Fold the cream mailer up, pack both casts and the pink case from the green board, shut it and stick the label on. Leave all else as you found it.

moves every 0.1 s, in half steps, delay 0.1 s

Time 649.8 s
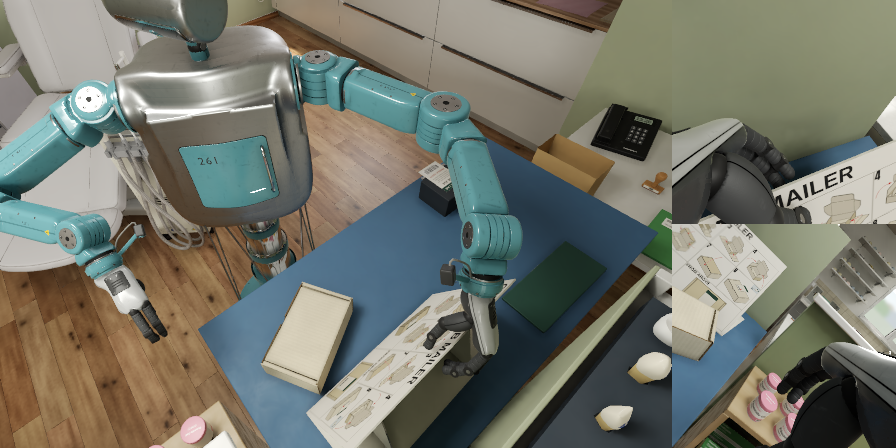C551 R394682334513597482559478422058t515510624i521583626m505583625e304639387 L533664307439578488439463570028t515475624i521431625m504434625e543618404

Lt500497500i500503500m500505500
Lt500497500i500503500m500505500
Lt500497500i500503500m500505500
Lt500497500i500503500m500505500
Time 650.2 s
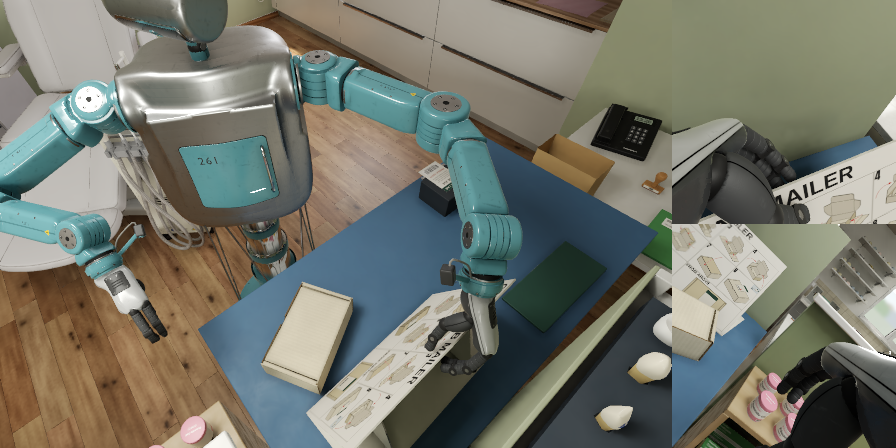C551 R394682334513597482559478422058t515510624i521583626m505583625e304639387 L533664307439578488439463570020t515472624i521434625m504440625e543618404

Lt500496500i500503500m500505500
Lt500496500i500503500m500505500
Lt500496500i500503500m500505500
Lt500496500i500503500m500505500
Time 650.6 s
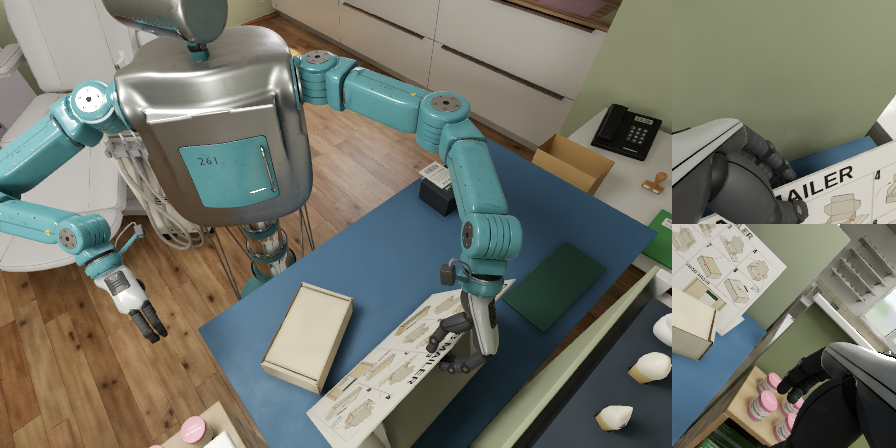C551 R394682334513597482559478422058t515510624i521583626m505583625e304639387 L533664307439578488439463570011t515468624i521438625m504446625e543618404

Lt500496500i500504500
Lt500496500m500500499
L500500500t500496500i500504500
Lt500496500i500504500
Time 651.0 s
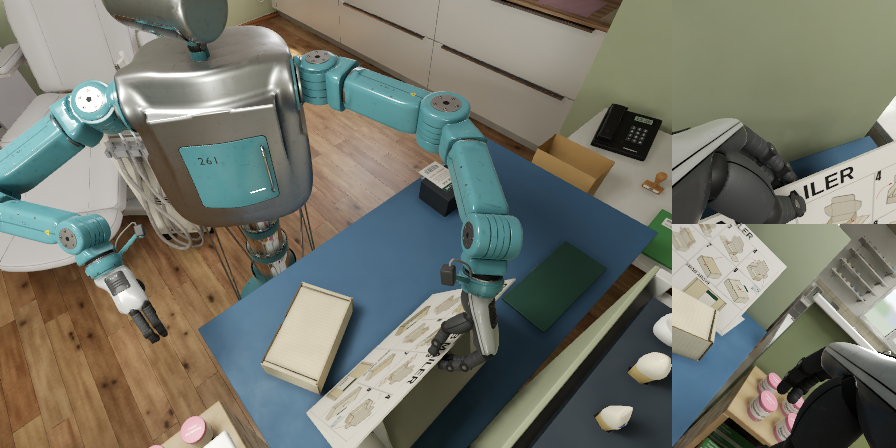C551 R394682334513597482559478422058t515510624i521583626m505583625e304639387 L533664307439578488439463570004t516464624i521442625m504448626e543618404

Lt500501500i500504500
Li500504500
Li500504500
Lt500494498i500502499
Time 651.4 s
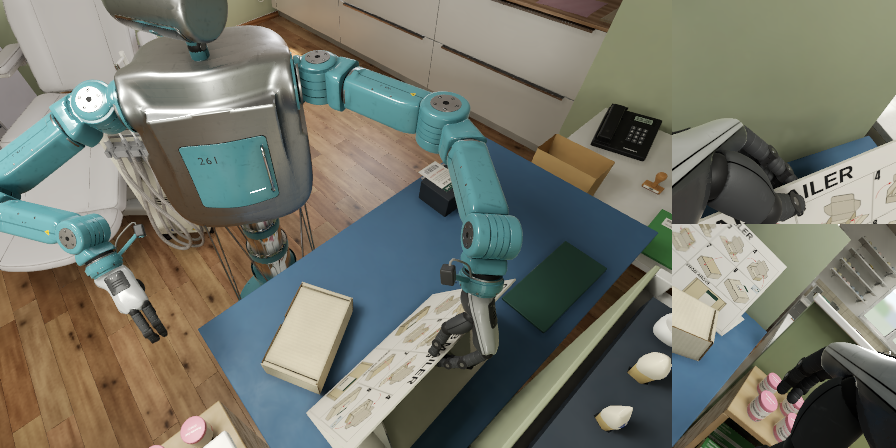C551 R394682334513597482559478422058t515510624i521583626m505583625e304639387 L533664307439578488439463570002t516464624i521446625m504447625e543618404

Lt501482494i499508496m500505498
Lt503473489i499515492m500508496
Lt503472487i499517491m500509495
Lt503474488
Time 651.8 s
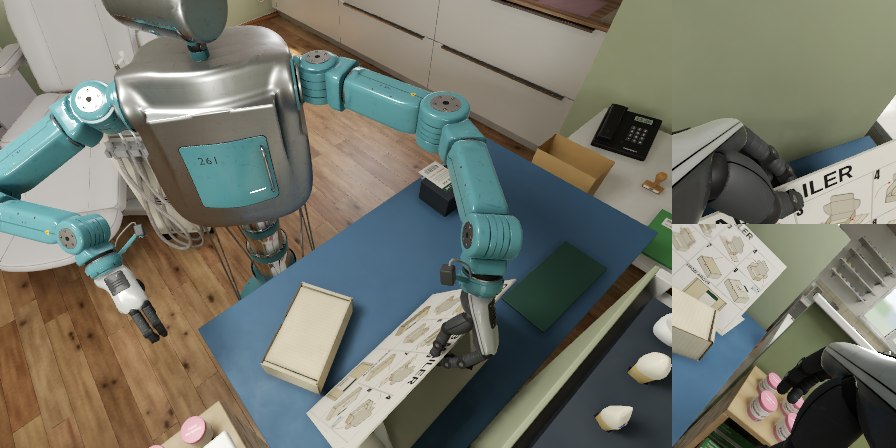C551 R394682334513597482559478422058t515510624i521583626m505583625e304639387 L533664307439578488439463570000t516460624i522447625m504448625e543618404

hold
Li500517492
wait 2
L491492511
L481482522e517484526
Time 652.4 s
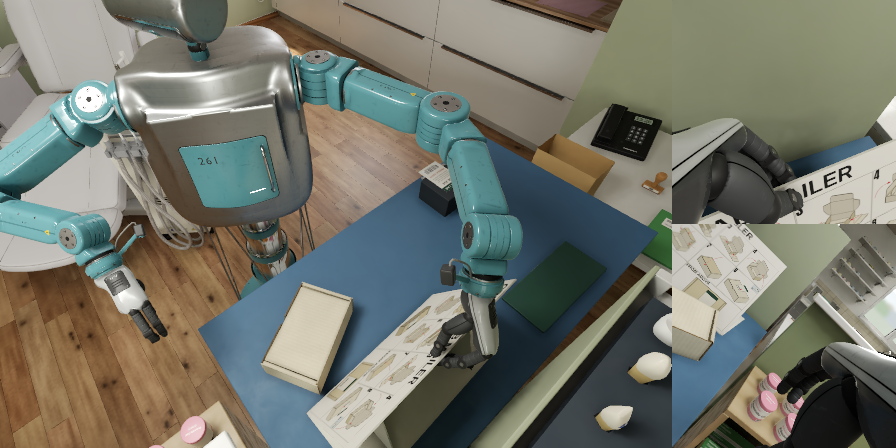C551 R394682334513597482559478422058t515510624i521583626m505583625e304639387 L533664307439578488439463570000t515460623i521447625m503448624e543618405

L475476529e520480530
L475474529
L477474527
L477470525
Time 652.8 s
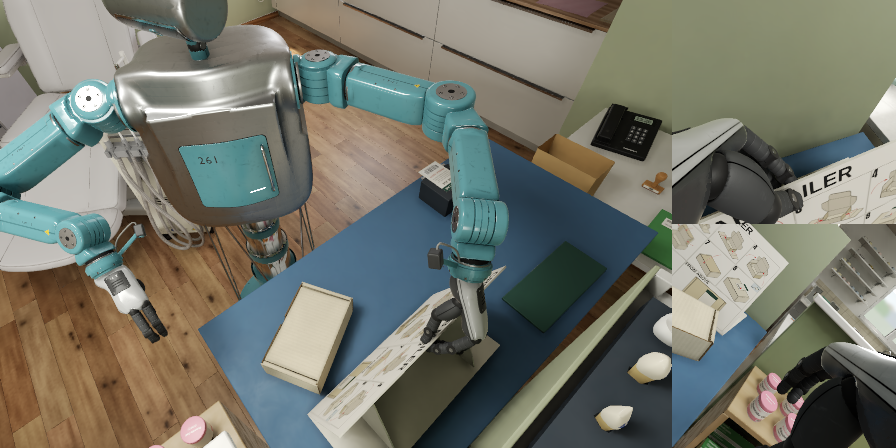C551 R394682334514597482559478422058t515510624i521583626m505583625e304638388 L528659313439578488439463570000t515460624i521448624m503448625e547615411

L484462518
L489450511m502510495
L495440505
L498436502
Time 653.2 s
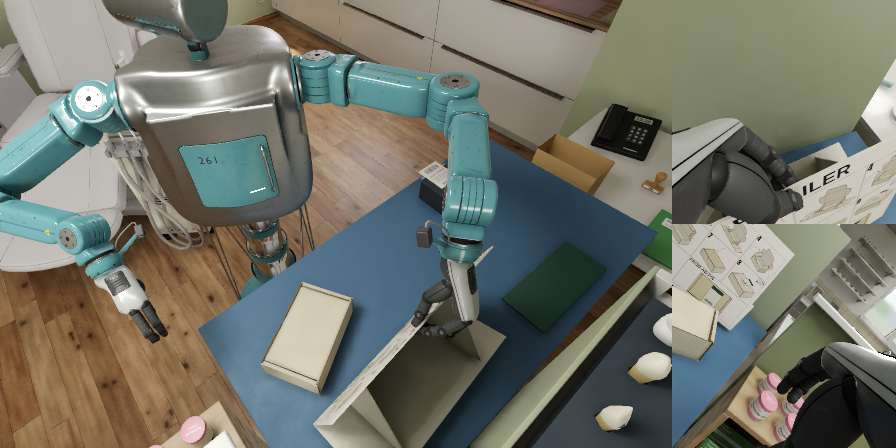C551 R394682334513597482559478422058t515510624i521583626m505583625e304638388 L525651317439578488439464570000t515460624i521448624m504448625e548612413

L500434500
L500438500
L500462500
hold
